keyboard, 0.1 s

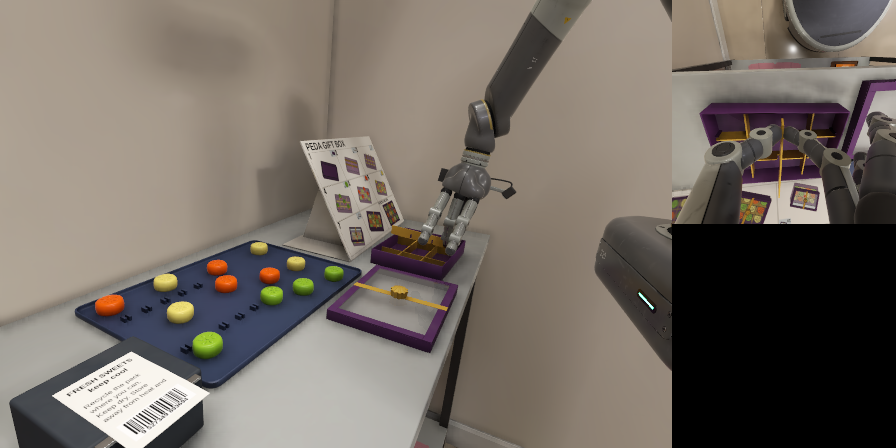R 285 267 833, -17 99 -3, -51 -11 -85, 0, tips 0 -15 175, 30 111 168, 0 8 177, -30 111 168. Base. Camera 1156, 2 29 96, 100 -6 0

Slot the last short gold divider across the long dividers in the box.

> f1 q1 j1
